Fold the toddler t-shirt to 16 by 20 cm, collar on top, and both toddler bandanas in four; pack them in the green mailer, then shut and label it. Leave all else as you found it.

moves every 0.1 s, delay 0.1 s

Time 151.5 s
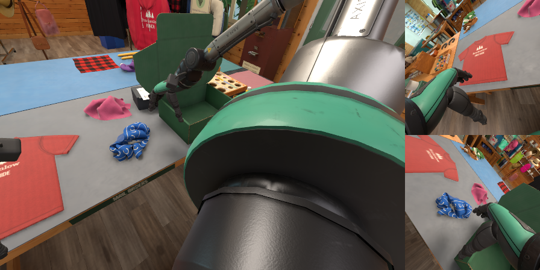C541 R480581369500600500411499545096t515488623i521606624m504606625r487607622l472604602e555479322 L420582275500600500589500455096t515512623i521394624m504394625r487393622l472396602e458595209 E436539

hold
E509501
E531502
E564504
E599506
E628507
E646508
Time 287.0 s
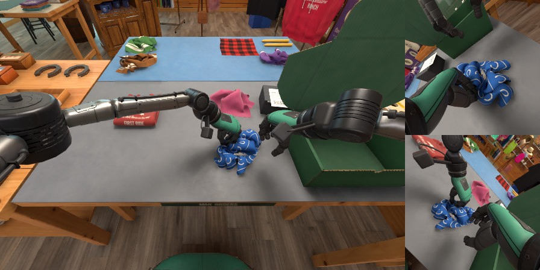C549 R550589321500600500474500597040t515519625i521574625m504574625r487575622l472576609e628535251 L525617342500600500401500489000t515460625i521449626m504448626r487449622l472444609e433547298 E500543

Lt500493499m500506499l500505500
Lt501488496i499505498m500504498l500505500
Lt503471488i498513495m501508496
Lt506457477i497521489m502512493
Lt507455473i497523487m502513493
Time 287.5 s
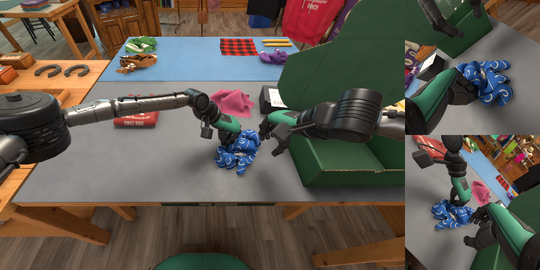C549 R550589321500600500474500597040t515519625i521574625m504574625r487575622l472576609e628535251 L525618342500600500401500489000t513458625i520452625m504451625r487453622l472450609e432547298 E500543

hold
Lt509464476m503509494
Lt508467478i496521488
Lt508468479
L498501499i496521488
hold
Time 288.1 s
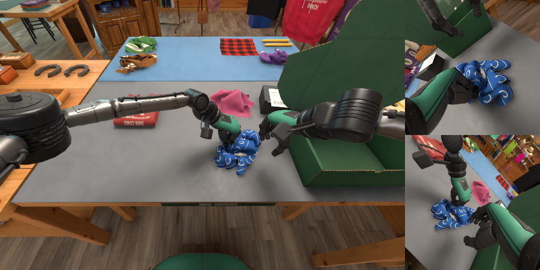C549 R550589321500600500474500597040t515519625i521574625m504574625r487575622l472576609e628535251 L525618342500600500401500489000t513447621i522454624m502453624r487453622l472451609e432547298 E500543

hold
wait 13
L499497500
L499492500
L499487500
L500484500
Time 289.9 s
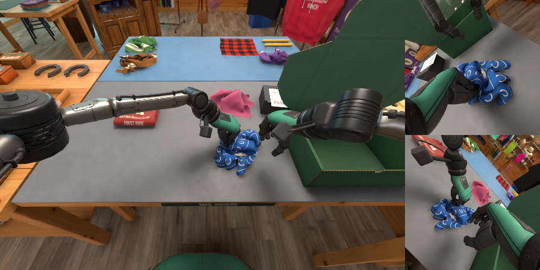C549 R550589321500600500474500597040t515519625i521574625m504574625r487575622l472576609e628535251 L524615342500600500401500489000t513446621i522453624m502453624r487453622l472451609e431546298 E500543

L499481501
L498479502
L496479502
L495480501
L494480501t502511503i500496501m502497501r500496500l501497500e493488500
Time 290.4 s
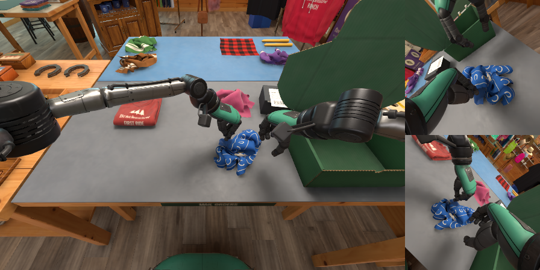C549 R550589321500600500474500597040t515519625i521574625m504574625r487575622l472576609e628535251 L523606342500600500401500489000t513446621i522453624m502453624r487453622l472451609e429542298 E500543

L493481502t501511503e494488500
L492482502t500509502i501498501m501498501l500497500
L492484502t500498498i500504499m500501499
L492486502t499504500i501501500m500499500
L493489501t498508502i501498501m500498501
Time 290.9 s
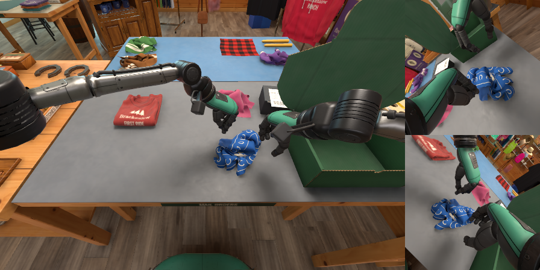C549 R550589321500600500474500597040t515519625i521574625m504574625r487575622l472576609e628535251 L519597344500600500401500489000t514449620i523451625m503452625r487450622l472447609e425538298 E500543

L496494500500501500500t498507501i501498501m500498501
L499497500t498505501
Lt497505501
Lt497505501i501498501
Lt497505500m499498501
L500501500500499500500t496508500i502496501m499496501r500498500l500498500
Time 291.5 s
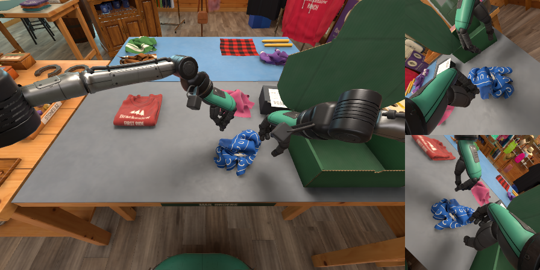C549 R550589321500600500474500597040t515519625i521574625m504574625r487575622l472576609e628535251 L518596344500600500401500489000t514451619i524452625m503452625r487450622l472447609e425537298 E500543

L500504500t496517502i502488503m499489502r500492500l499492501
L501507499500498499500t496527502i502477504m498479503r500480501l500483501
L501508499500497499500t497528502i502476504m499482502r500484500l500485500
L501509499500497499500t500516501i501483502m501486500r501491499
L501510500501497498500t501506501i499489500m501493499r500495499l501493499
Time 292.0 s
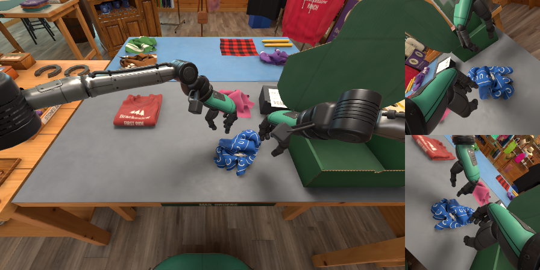C549 R550589321500600500474500597040t515519625i521574625m504574625r487575622l472576609e628535251 L519599343501600500401501485035t511480621i526429629m502430627r488432622l472430609e424539297 E500543

L501512500501497498500t502501502i499493499m501496499r500496500
L501513500500496498500i498496498m501499499
L502513499500496499500t502499501i498496498l500499500
L502513499500496499500i498498498e500502500
L503513499501497499500i499502498
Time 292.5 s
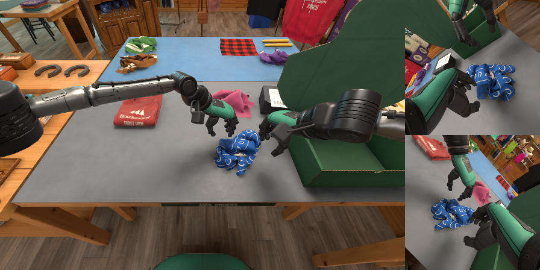C549 R550589321500600500474500597040t515519625i521574625m504574625r487575622l472576609e628535251 L519605343503600500402504480038t513479623i523425628m504428625r488428622l473426609e424541297 E500543

L502514500500497499500t501499501i499503498
L503514500500498500500
L503514500500498500500
L505512500t501499501i499500500
L507510501
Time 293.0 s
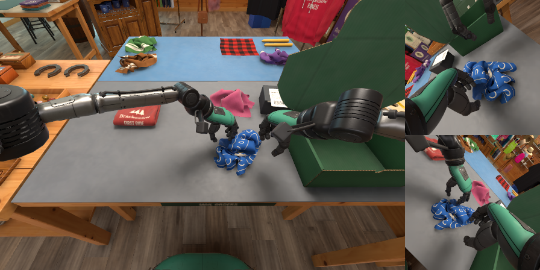C549 R550589321500600500474500597040t515519625i521574625m504574625r487575622l472576609e628535251 L521612344504600501403504476036t514478624i521428626m504428625r488428622l473426609e426544297 E500543

L509509501t501500500
L510508502
L509507502
L505506501
L502507500
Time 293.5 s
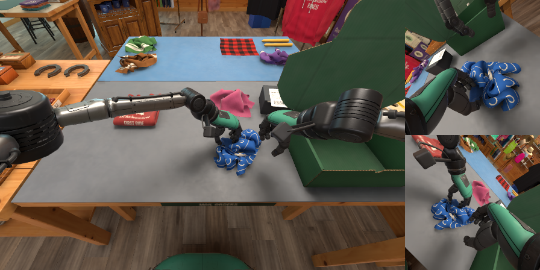C549 R550589321500600500474500597040t515519625i521574625m504574625r487575622l472576609e628535251 L525616344504600501403504476036t515478624i521428626m504428625r488428622l473426609e430547298 E500543

L500507500
L500506500
hold
hold
hold
Lt500498501i500504500m500503500r500504500l500503500
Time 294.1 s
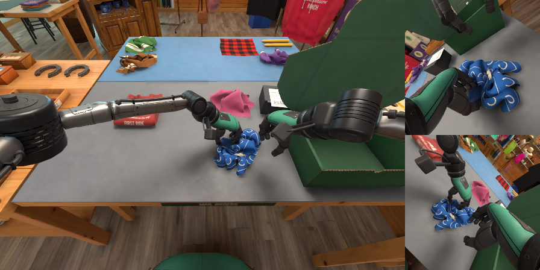C549 R550589321500600500474500597040t515519625i521574625m504574625r487575622l472576609e628535251 L525618344504600501403504476036t515479624i521428626m504428625r488428622l473426609e431548298 E500543

Lt500496501i500506500m500505500r500506500l500505500
Lt500495500i500507500m500505500r500506500l500505500
Lt500493500i500507500m500506500r500506500l500505500
Li500507500m500506500r500506500l500505500
Lt500493500i500507500m500506500r500506500l500505500
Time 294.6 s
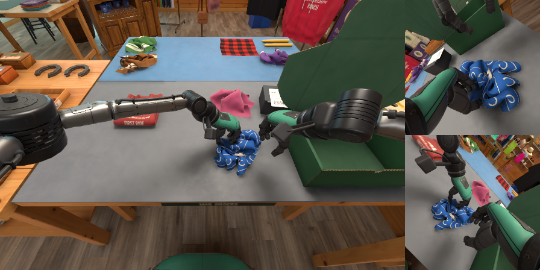C549 R550589321500600500474500597040t515519625i521574625m504574625r487575622l472576609e628535251 L525617345504600501403504476025t515477625i521438626m504436626r488437622l472433609e431547298 E500543

Lt500491499i500507499m500506499r500506500l500505500
Lt500490499i500507500m500506500r500506500l500505500
Lt500490499i500506500m500505500r500506499l500505500
Lt500492499i500506499m500505500r500506499l500505500
Lt500492499i500507498m500506500r500506500l500505500
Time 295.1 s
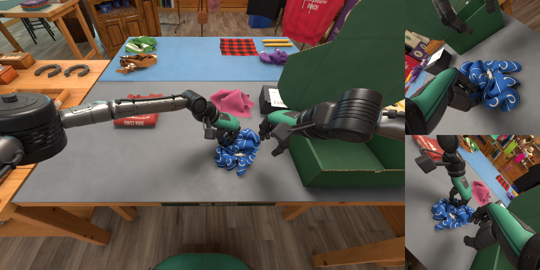C549 R550589321500600500474500597040t515519625i521574625m504574625r487575622l472576609e628535251 L525617344504600501403504476009t515469625i521447626m504444625r487446621l472441609e431547298 E500543

Lt500492500i500506499m500505500l500505500
Lt500492499m500506499r500505500l500505500
Lt500491499m501506499l501505500
Lt500489499l501505500
Lt501488497m501502499
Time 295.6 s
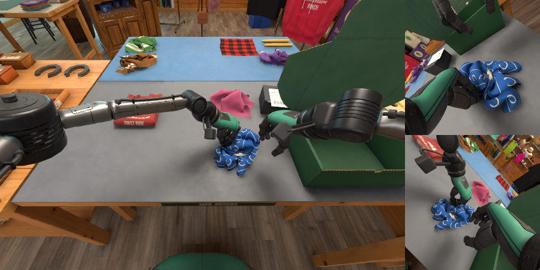C549 R550589321500600500474500597040t515519625i521574625m504574625r487575622l472576609e628535251 L525617345504600501403504476002t515467626i521451625m504450626r487453622l472449609e431547298 E500543

Lt501480494i499507497m500504498
Lt502473490i498512495m500507497l500501500
Lt502472490
Lm501507497
Li500512495
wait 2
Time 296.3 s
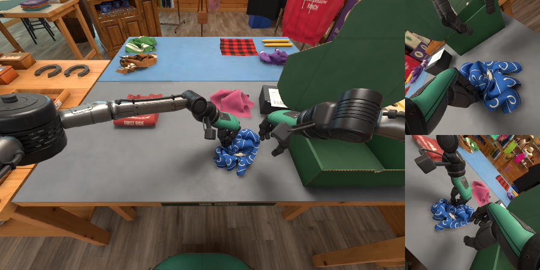C549 R550589321500600500474500597040t515519625i521574625m504574625r487575622l472576609e628535251 L526617345505600501403505476000t515466626i524452625m504451626r487453622l473451609e431548298 E500543

Lt502471489m500507496
hold
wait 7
L499499499
L498493499
L498487500e496489501
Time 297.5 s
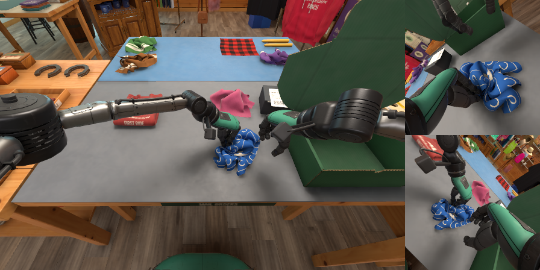C549 R550589321500600500474500597040t515519625i521574625m504574625r487575622l472576609e628535251 L525617344504600501403504476000t515466626i525453625m503451626r487453622l473451609e430547298 E500543

L498482500500499500500
L498478500
L497477499500498501500
L497475500500498501500
L496474500499498501500
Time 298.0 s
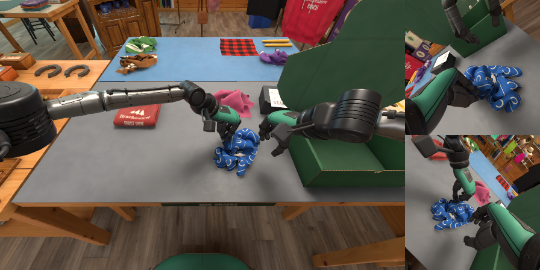C549 R550589321500600500474500597040t515519625i521574625m504574625r487575622l472576609e628535251 L524606344503600501404504474000t514464626i525453625m503451626r487453622l473451609e427541298 E500543

L495473501499498501500
L494473500499497501500
L494474500500497501500e494483500
L494474500500498501500
L493475501499498502500
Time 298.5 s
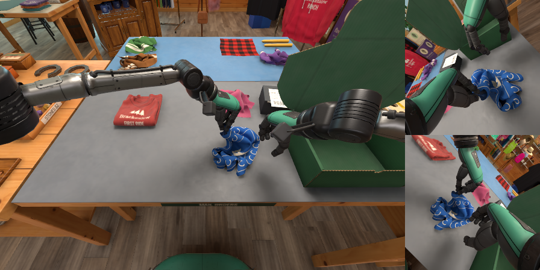C549 R550589321500600500474500597040t515519625i521574625m504574625r487575622l472576609e628535251 L521594344502600501405502470000t514464626i525453625m503451626r487453622l473451609e424533298 E500543

L493477501499498501500
L493478501500498501500
L493481500500498501500
L494483500
L495487500499499501500
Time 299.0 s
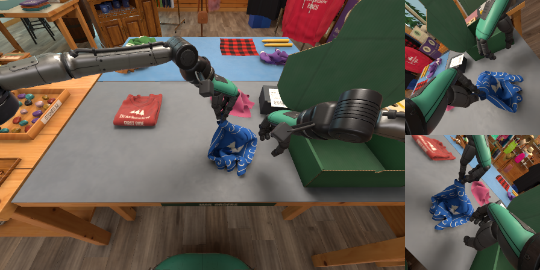C549 R550589321500600500474500597040t515519625i521574625m504574625r487575622l472576609e628535251 L518583345500600500406500466000t514464626i525453625m503451626r487453622l473451609e421528297 E500543

L497492500
hold
hold
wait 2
L499494500500499500500
L497488500500498500500e495491497
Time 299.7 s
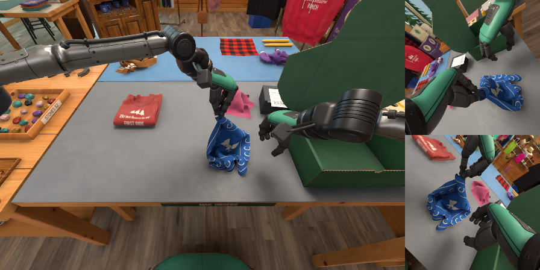C549 R550589321500600500474500597040t515519625i521574625m504574625r487575622l472576609e628535251 L517580345499600500406499466000t514464626i525453625m503451626r487453622l473451609e421527297 E500543

L496482500501497499500e496488498
L495480499500497500500
L495477499500496500500
L494475499500496500500
L493474499500496500500
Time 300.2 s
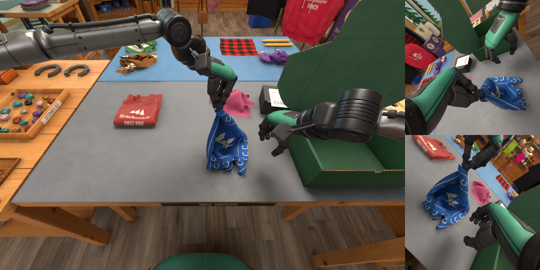C549 R550589321500600500474500597040t515519625i521574625m504574625r487575622l472576609e628535251 L515571345500600500408500460000t514464626i525453625m503451626r487453622l473451609e418521295 E500543

L492472498500496500500
L491471498500495500500
L490470498500495500500e494483494
L490469498500495500500
L489469498500495500500
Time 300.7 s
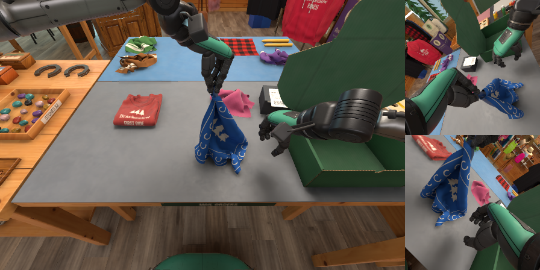C549 R550589321500600500474500597040t515519625i521574625m504574625r487575622l472576609e628535251 L510557344500600500412500453000t514464626i525453625m503450626r487453622l473451609e415514292 E500543

L489469498499495500500
L488469498499495501500
L487469497500495501500
L487469497500496500500
L486471497500496500500e493487491
